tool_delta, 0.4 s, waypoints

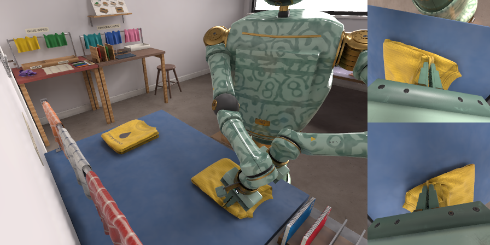R 120 576 483, -25 92 30, -57 -39 72, 3. L 237 577 583, -25 92 30, 58 39 -72, 4. Base. Camera 1376, -2 50 87, 100 4 0

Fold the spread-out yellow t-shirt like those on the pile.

R500500501500500500525 L500500500500500500523 B500500500
